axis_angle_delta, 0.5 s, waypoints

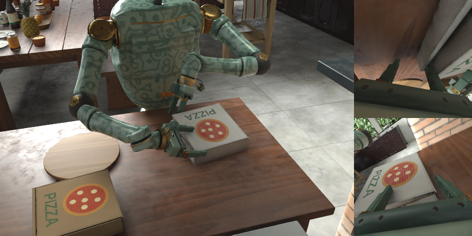R 563 -58 71, -1 94 -35, 97 -8 -24, 105. L 349 -45 63, 22 -49 -85, 97 0 25, 64. Base. Camera 1359 -466 718, -78 33 -53, 41 91 -3

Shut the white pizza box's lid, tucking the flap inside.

right position: -0.2 0.0 -0.9; rotation: -0.12 -0.93 0.35 4.8
left position: -2.3 -0.1 1.8; rotation: -0.03 1.00 0.01 5.5; gripper: 6.5
base: 0.0 0.0 0.0
